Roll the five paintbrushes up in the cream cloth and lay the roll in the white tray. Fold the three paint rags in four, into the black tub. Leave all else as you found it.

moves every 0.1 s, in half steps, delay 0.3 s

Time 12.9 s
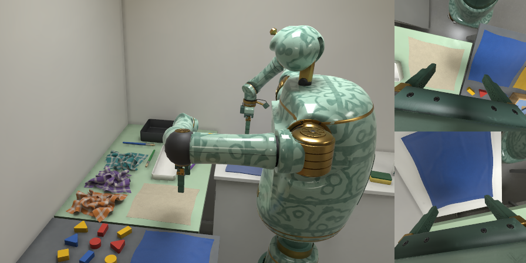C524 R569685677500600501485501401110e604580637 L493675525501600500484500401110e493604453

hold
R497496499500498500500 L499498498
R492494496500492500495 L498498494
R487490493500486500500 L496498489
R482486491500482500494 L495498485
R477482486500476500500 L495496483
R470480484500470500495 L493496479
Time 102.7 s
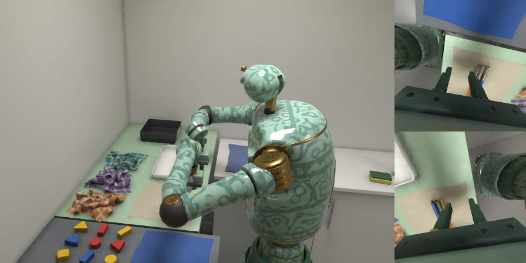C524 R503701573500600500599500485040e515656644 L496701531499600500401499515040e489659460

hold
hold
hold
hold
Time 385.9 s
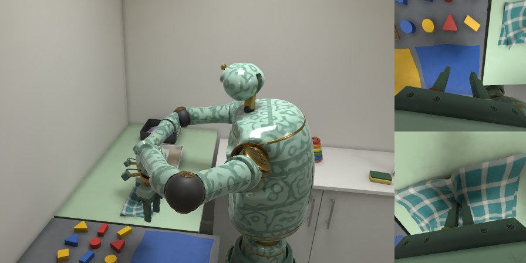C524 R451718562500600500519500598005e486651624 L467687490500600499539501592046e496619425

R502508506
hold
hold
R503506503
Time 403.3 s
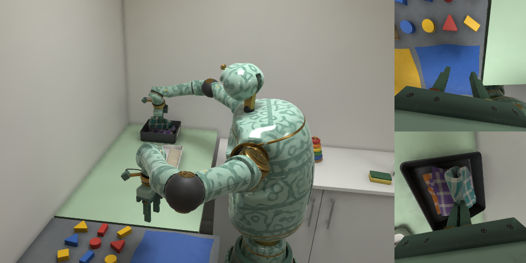C524 R454695714506588546510453588003e519630671 L467687491500600499539501592046e496619425

R498532480
R500528485
R499522490
R500514494
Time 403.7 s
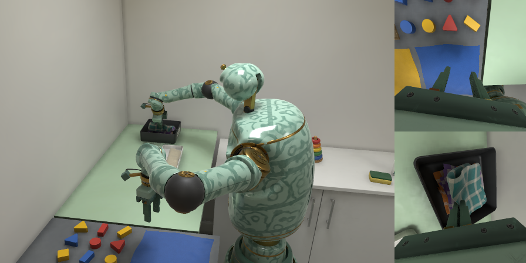C524 R453702708505589545511455589003e519633671 L467687491500600499539501592046e496619425

R501508496
hold
hold
hold
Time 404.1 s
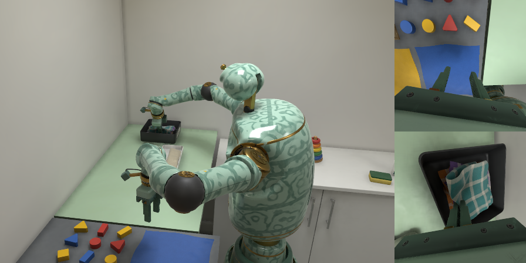C524 R453706707505589545511455589003e518634671 L467687491500600499539501592046e496619425

R501496504500500500513
R502494508500500500529
R501492510
R501492510500500500503
R502492506
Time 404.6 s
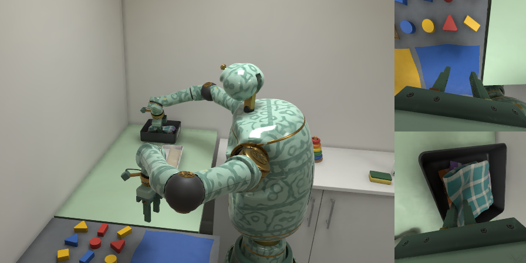C524 R453706707505589545511455589029e518635671 L467687491500600499539501592046e496619425

R502490499
R501482491
R500472487500500500503
R499462484
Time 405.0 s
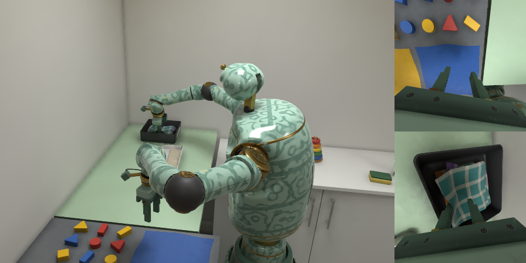C524 R453704708505589545511455589035e518634671 L467687491500600499539501592046e496619425

R498452482500500500504
R502442480
R507436483500500500504
R514438485
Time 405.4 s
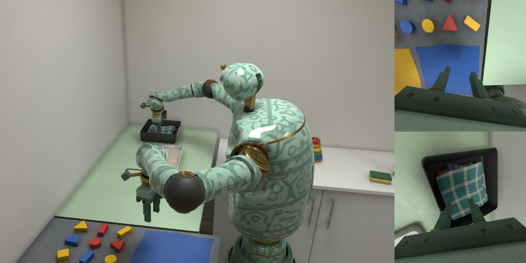C524 R453697705505589545510455589042e519630672 L467687491500600499539501592046e496619425

R519440486500500500504
R521450487
R522460491
R515478495
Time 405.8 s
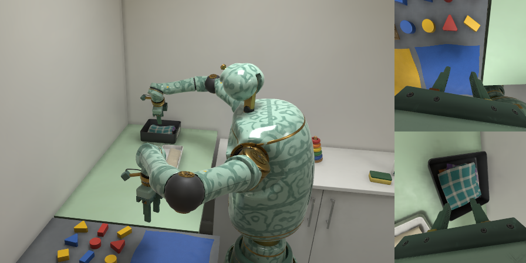C524 R454685702504589545510455589050e522625673 L467687491500600499539501592046e496619425

hold
hold
hold
R504500501501500502500
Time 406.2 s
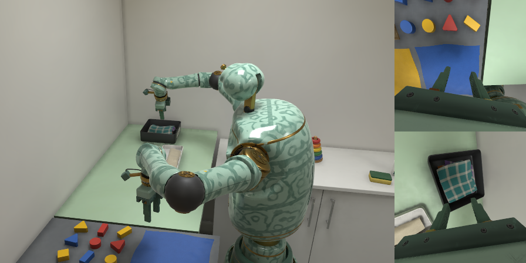C524 R458679700504589545510455589050e527621674 L467687491500600499539501592046e496619425

R510500499500500506503 L500498500500500500503
R515502500499502511500
R519502500498502515506 L502498499501500502503
R523502501498500520500
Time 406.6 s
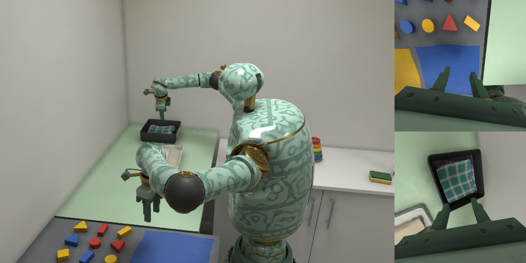C524 R458679700503589545511455589050e527621674 L467687491500600499539501592047e496619425

R529502499499500523504 L502500499500500500504
R535504499498502528500
R537506499499502530504 L500500500500500500505
R539504498497502530500
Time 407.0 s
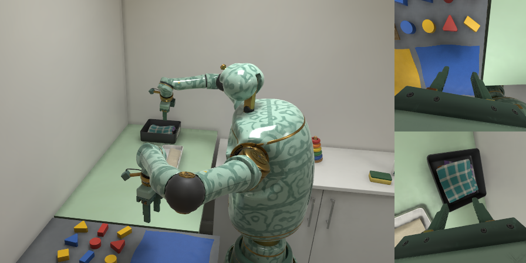C524 R462679700493590544517458589060e536624678 L467687491499600500539501592057e496619425

R539504498497502530504 L502498499500500500504
R540504500498502532500
R540504500498502532504 L500498500500500500505
R542504499498502532500
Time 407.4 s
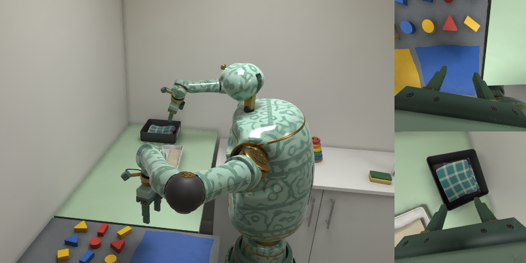C524 R471681700472586543528464589068e558633683 L467687491500600500539500592066e496619425

R541502498498502532504 L500500500500500500504
R539502498497502530500 L502500499
R539502498497502530504e578558469 L502500499500500500504
R540502500498502532500
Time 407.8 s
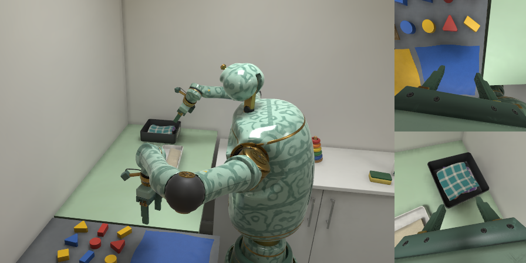C524 R479681700453578543537473589076e577643681 L467687491500600500539500592075e496619425

R542500499498502532504 L500498500500500500505
R542500499499502532500
R542500499499502532503 L500500500500500500503
R537500499498502528500
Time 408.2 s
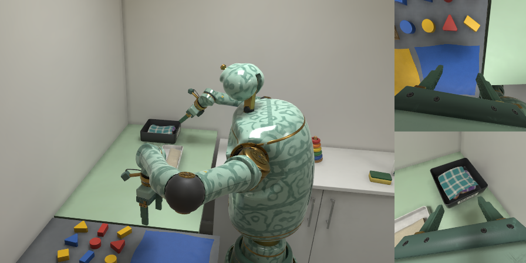C524 R488682699438566542543484589084e593655674 L467687491500600500539500592084e496619425

R533500498498502526500
R527500498498502521500
R523500499499500517503e524536457 L502498499500500500503
R517500501500500513500
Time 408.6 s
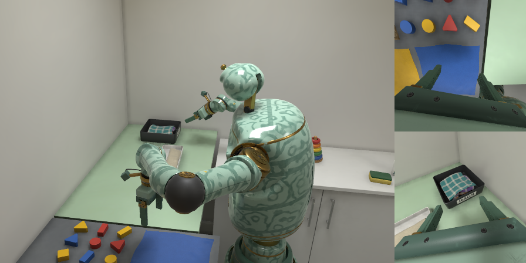C524 R495682699427554543547493588087e603664665 L467687491500600500539500592087e496619425

R513500500499500509500
R506500500499500504500
L500500500
hold
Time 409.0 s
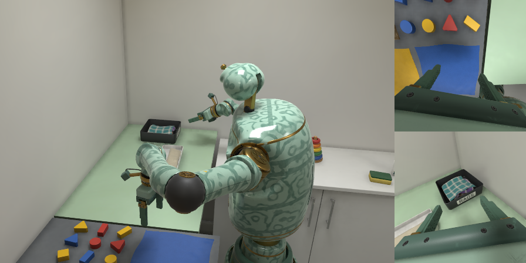C524 R499682699422545543548499588090e609671656 L467687491500600500539500592090e496619425

hold
hold
hold
hold
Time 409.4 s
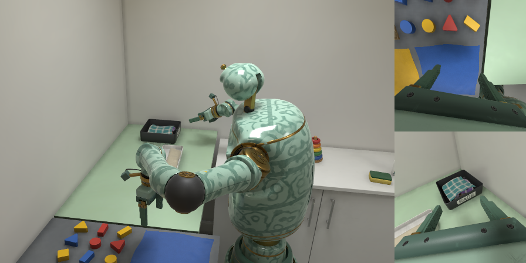C524 R500682699421544543548500588090e610672654 L467687491500600500539500592090e496619425

hold
hold
hold
hold
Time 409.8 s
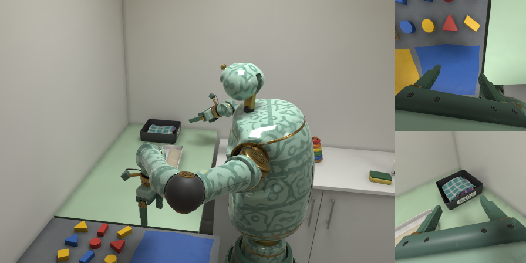C524 R500682699421545543548500588090e610672654 L467687491500600500539500592090e496619425

done
